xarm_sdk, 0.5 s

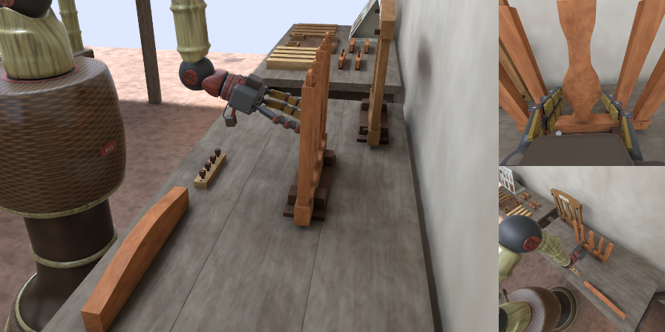R 693 114 164, 92 14 -36, 15 -99 0, 81. Base. Camera 942 -796 553, -35 81 -47, 92 39 -2
arm.set_servo_cartesian([693.3, 114.0, 164.3, -180.0, -68.9, 8.6])
arm.set_gripper_position(520)
base.move(0.0, 0.0, 0.0)

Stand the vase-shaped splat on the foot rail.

arm.set_servo_cartesian([694.1, 114.1, 162.5, -179.9, -69.0, 8.6])
arm.set_gripper_position(461)
base.move(-0.1, -0.1, 0.0)
